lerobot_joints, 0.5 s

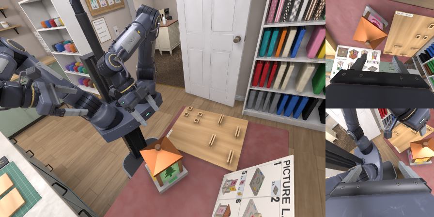R joints -9 -15 -25 103 20 103 96, 256 -240 402, -10 74 -66, 94 -15 -31, 110. L joints -36 38 24 86 -53 77 91, 441 -74 300, 43 14 -89, -31 95 0, 77. Torso joints 580. Base. Camera 815 -277 663, -63 45 -63, 69 70 -18
{"right_j1.pos": -8.8, "right_j2.pos": -14.7, "right_j3.pos": -24.7, "right_j4.pos": 102.5, "right_j5.pos": 20.0, "right_j6.pos": 103.5, "right_j7.pos": 96.3, "right_grip.pos": 100, "left_j1.pos": -36.3, "left_j2.pos": 37.7, "left_j3.pos": 24.0, "left_j4.pos": 86.1, "left_j5.pos": -52.9, "left_j6.pos": 77.2, "left_j7.pos": 91.4, "left_grip.pos": 70, "t1.pos": 580.1, "forward.pos": 0.0, "left.pos": 0.0, "turn_left.pos": 0.0}

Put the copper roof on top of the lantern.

{"done": true}
